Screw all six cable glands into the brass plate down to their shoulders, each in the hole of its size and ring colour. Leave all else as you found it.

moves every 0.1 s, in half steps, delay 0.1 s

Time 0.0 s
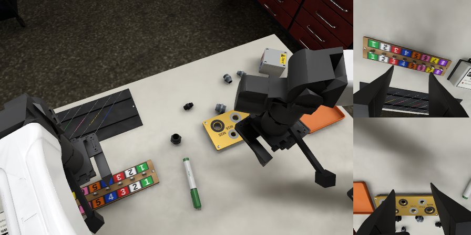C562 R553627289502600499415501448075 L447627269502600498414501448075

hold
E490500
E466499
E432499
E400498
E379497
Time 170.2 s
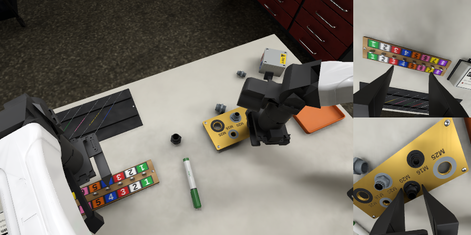C562 R552646320498600500600502502039 L447627269502600498414501448075

R498496499500500500500
R501496498
R500496500500508500500
R499500498498548499500
R499504498497590497500
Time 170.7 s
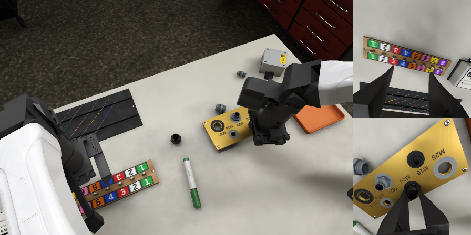C562 R552647320497600499600503498023 L447627269502600498415501448075

R500506500497616497500
R501506502497624497500
R500506500497626497500
R498504499496624499500
R496504499496624499500
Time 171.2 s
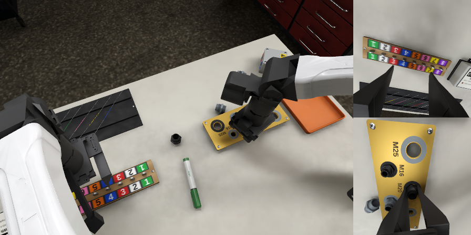C562 R553647320498600499543500410023 L447627269502600498414501448075

R496504501496622499500
R496504501496622499500
R496504501496622499500
R495500503498622501500
R495498503498624501500
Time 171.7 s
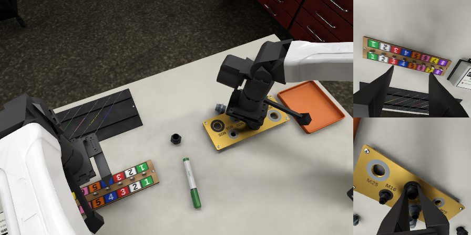C562 R553647320498600499444498417023 L447627269502600498414501448075

R497496503498622501500
R497496503498624501500
R497496503499624504500
R497496505499624502500
R498496506498626501500
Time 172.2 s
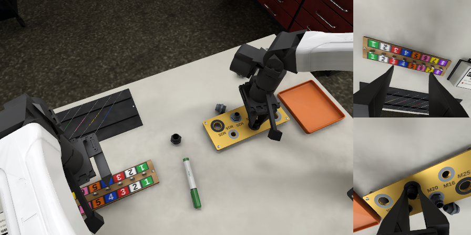C562 R552647320498600499400498507023 L447627269502600498414501448075

R498496506498624501500
R498496501499622502500
R498496499499614502500
R501496504500578500500
R502496507500536500517
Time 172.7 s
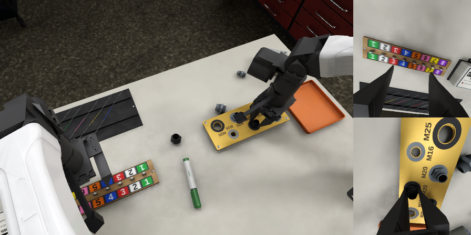C562 R552647320497600499445499584023 L447627269502600498414501448075

hold
R501496502502502501500
hold
R501494504502494501500
R501494504502456501500
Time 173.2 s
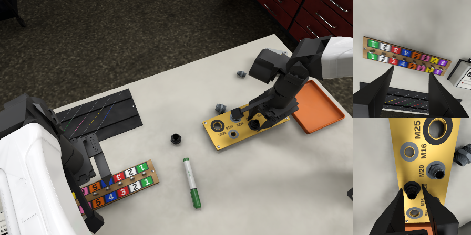C562 R552647320498600499447500585040 L447627269502600498414501448075

R501494504502412501500
R497498505504384501500
R496504499502376501500
R501506498502376499500
R501506498502378499500
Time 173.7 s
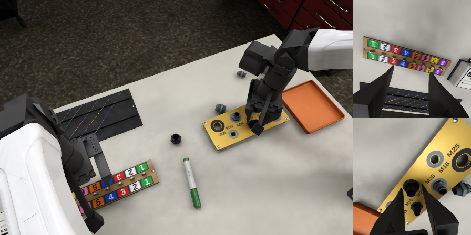C562 R552646320497600499401497511040 L447627269502600498414501448075

R500504500502376499500
R499504502502378501500
R499504502502376501500
R500504500504378499500
R498500499504378499500
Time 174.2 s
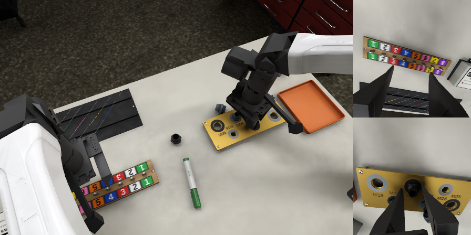C562 R552646320498600499442498419040 L447627269502600498415501448075

R498498499506378502500
R498498501504378501500
R500496500504378501500
R500494500504376501500
R501492498505376503500
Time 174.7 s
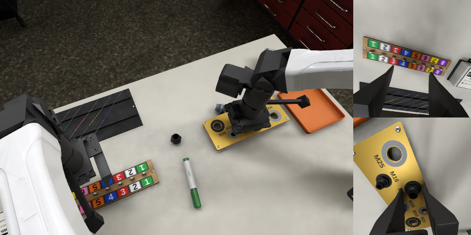C562 R552647320498600499540500408040 L447627269502600498414501448075

R498492499505376503500
R498494499504378501500
R499496504504376501500
R503496505504388501500
R501494502503426503500
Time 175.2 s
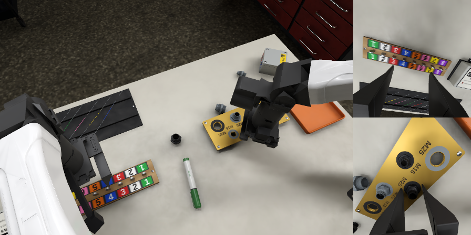C562 R552647320499600499599501488040 L447627269502600498414501448075

R501494504503468503500
hold
hold
R502496501500500500460
R501496498
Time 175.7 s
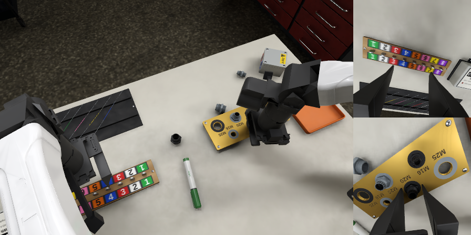C562 R552646320498600499600502502036 L447627269502600498415501448075

R500496500
R499498502500508500500
R498500499500548500500
R499504498499592498500
R499506502497618497500
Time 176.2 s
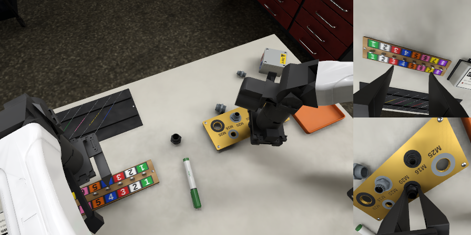C562 R552647320498600499596502473023 L447627269502600498414501448075

R503506505497626497500
R499504502498624499500
R499504502498624499500
R498504501496624499500
R498504501497622497500
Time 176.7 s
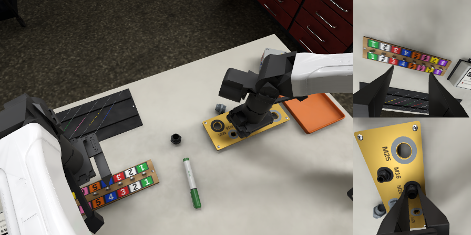C562 R553647320498600499525500403023 L447627269502600498414501448075

R498504501497624497500
R498504501498624499500
R497500503498626501500
R497498503498624501500
R497496503498622501500
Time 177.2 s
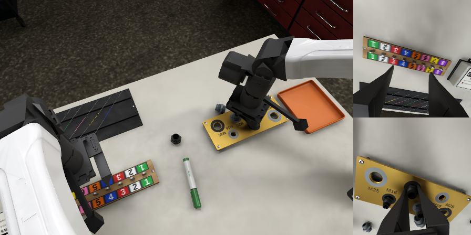C562 R552647320498600499428498430023 L447627269502600498414501448075

R499496504498622501500
R499496504498624501500
R499496504498624501500
R498496506498624501500
R498496506498626501500
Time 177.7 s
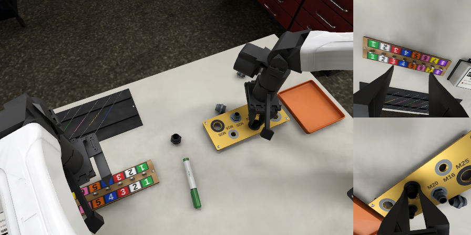C562 R552647320498600499403498526023 L447627269502600498414501448075

R498498501498626501500
R498498499498616501500
R499498502500576500500
R503496505500534500518
hold
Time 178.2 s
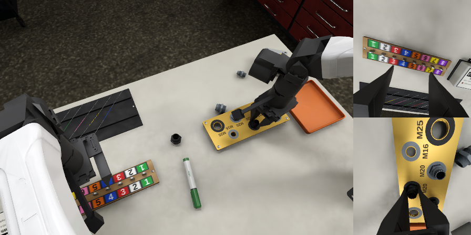C562 R552647320498600499447499585023 L447627269502600498414501448075

R501496502
R501496502502502501500
R501496502502494501500
R501496504502456501500
R499494504502412501500
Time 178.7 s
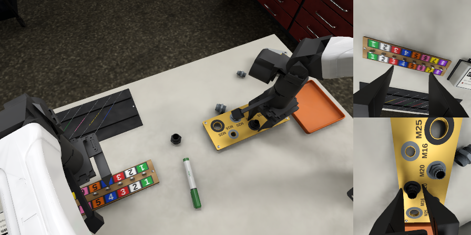C562 R552646320498600499439499579041 L447627269502600498414501448075

R497496503502384501500
R496502499502378501500
R501506498502376501500
R501506498502378499500
R500506500502378499500
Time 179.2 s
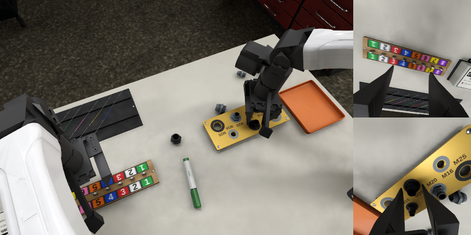C562 R552646320498600499401498489041 L447627269502600498414501448075

R498504501502378499500
R498504499502378501500
R498504499502378501500
R500500500504378501500
R498498501506376502500
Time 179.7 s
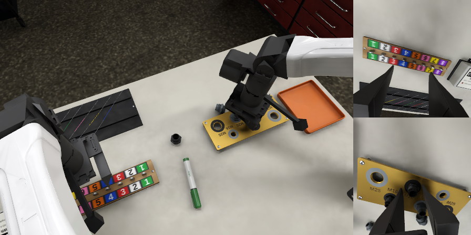C562 R552646320497600499460498408041 L447627269502600498415501448075

R498498499506378502500
R501496498504376501500
R500492500504376501500
R498492501504376501500
R498494499506376502500
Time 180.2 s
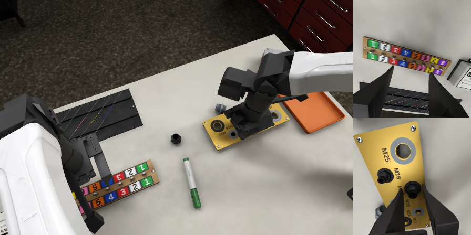C562 R552647320498600499559500419041 L447627269502600498414501448075

R499494498503378503500
R501494502503378503500
R500496506503386503500
R501496502503426503500
R501496502
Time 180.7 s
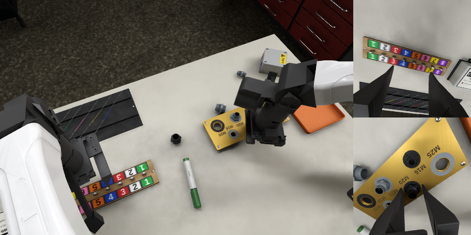C562 R552646320498600499600502499041 L447627269502600498415501448075

R501496502501494502500
hold
hold
R500496500500500500460
R499496498
hold
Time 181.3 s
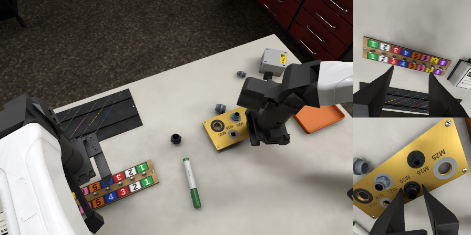C562 R552647320498600499600502502024 L447627269502600498415501448075

R499496502500508500500
R500500500500548500500
R498502499499592498500
R501504502499618498500
R503504505499624498500
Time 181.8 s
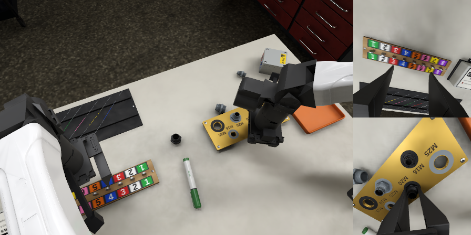C562 R552647320498600499596502473023 L447627269502600498414501448075

R501504502499622498500
R499504502499622498500
R499504502498622499500
R498504501498624499500
R498504501498622499500
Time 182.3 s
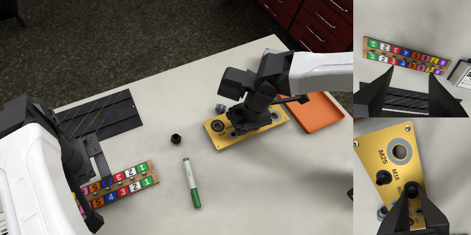C562 R553647320498600499524500403023 L447627269502600498414501448075

R497502503496622499500
R497500503498622499500
R497496503498624501500
R497496503498624501500
R499496504498624501500
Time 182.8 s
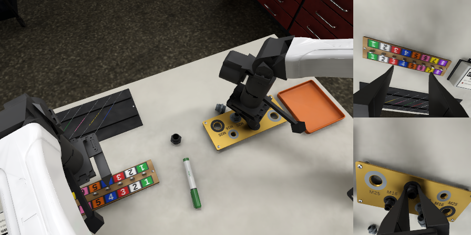C562 R552647320498600499422498438023 L447627269502600498414501448075

R499496504499624502500
R498496506499624502500
R498496506498626501500
R498496506498624501500
R497496503498624501500
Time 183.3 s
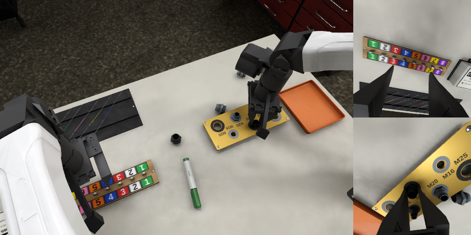C562 R552647320498600499407498536023 L447627269502600498414501448075

R498496499500616500500
R499496504500578500500
R502496507500536500517
R501496504502510501500
R501496502
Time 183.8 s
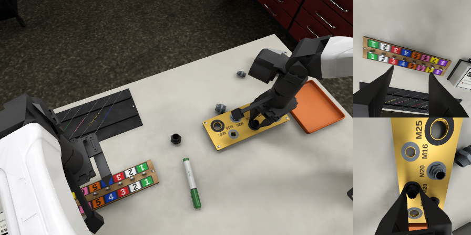C562 R552647320498600499448500585040 L447627269502600498414501448075

hold
R501496502502496501500
R503496503502464501500
R501494504502426501500
R497496503502402501500
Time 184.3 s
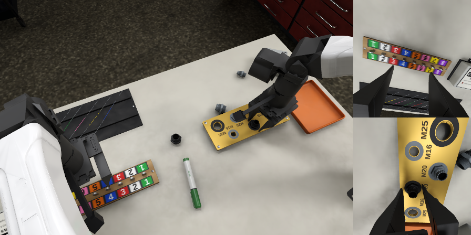C562 R552646320498600499429499571040 L447627269502600498414501448075

R496502501502396501500
R500506500502398499500
R500506500502406499500
R498504499502436501500
R498504499500472500500
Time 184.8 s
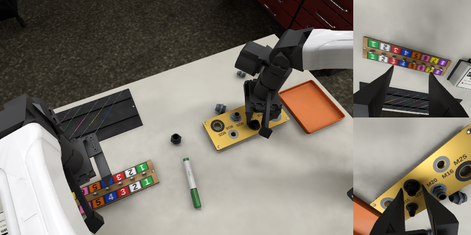C562 R552646320497600499400497501040 L447627269502600498414501448075

hold
hold
R498500501500498500460
R499500504502500501500
hold
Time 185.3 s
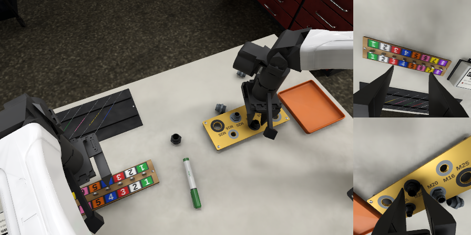C562 R552646320497600499400497498025 L447627269502600498414501448075

R499500502500504500500
R501500504500532500500
R501498504500562500500
R501500504500582500500
R501500504500584500500
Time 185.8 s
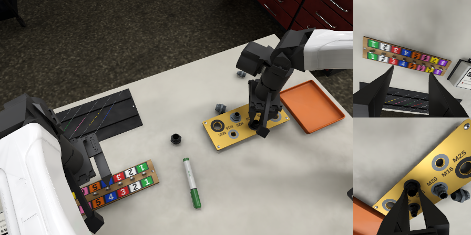C562 R552646320498600500405498530023 L447627269502600498415501448075

R501500504500580500500
R499500504499568502500
R499500504500548500500
hold
hold
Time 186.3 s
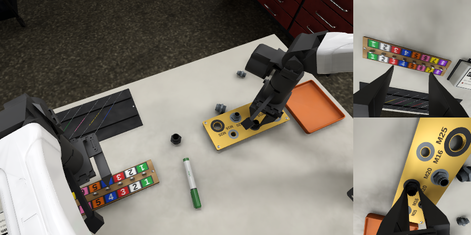C562 R553646321497600501420497560024 L447627269502600498414501448075

hold
R498500501498506499517
R496498499498486499500
R496498501498486499500
R495500503498496499500
hold
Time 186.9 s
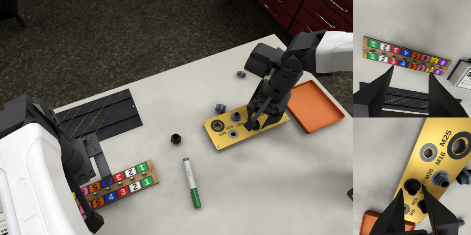C562 R553645320498600501415498553041 L447627269502600498414501448075

hold
R501476502499500502500 L517508515497486497500
R510450501501496502500 L537516533495470497500
R531428492499492502500 L556516554496452499500
R557420482499490502500 L572510573499440502476
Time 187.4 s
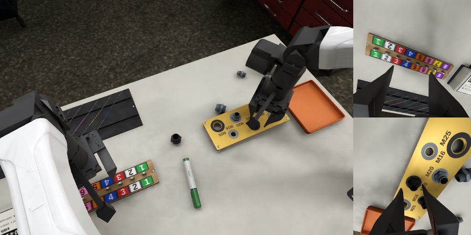C562 R556640319499600500414499551041 L453628274503600496425500434075

R577430477499486502500 L579508583501432504500
R586450473501482502500 L583510584499430504500
R575476475499484502500 L582514580499430502500
R555494481499488502500 L582518580499432502500
R530500489 L582518580501432502500
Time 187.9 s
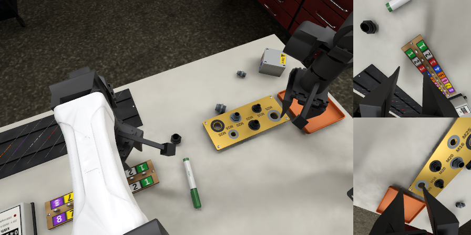C562 R572629315498600500408498540041 L473630293502600498475499403051

L580522581501432502500
L581532577500432500500
R502498499 L578544571498434499500
L559548549498452501500
L536544528498472501500
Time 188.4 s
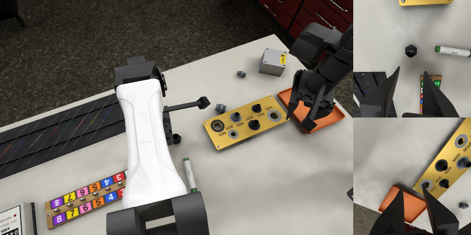C562 R574630314498600500408498539041 L490637310501600500528499404051

L522534510496488499500
L510524501
hold
hold
hold
L501514498499500502500
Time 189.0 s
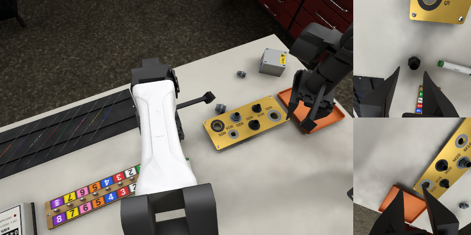C562 R574630314499600500408499539041 L493640311501600500533499406051

hold
L501510498501500502500
hold
hold
hold
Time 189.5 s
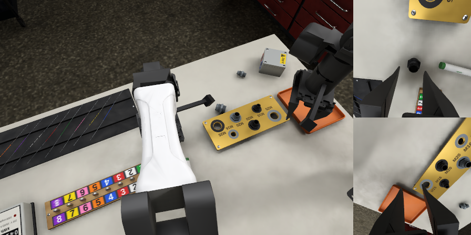C562 R574630314499600500408499539041 L493642311501600499533499405051

L499518498499494496500
L496540493494488490500
L500548494495488488500
L497544495496490491500
L497540495497494495500
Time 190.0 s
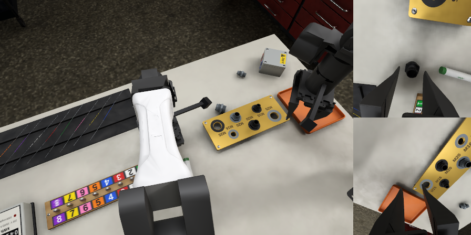C562 R574630314499600500408499539041 L493648310506600499538496408051

L500534494
L499526496
hold
hold
hold
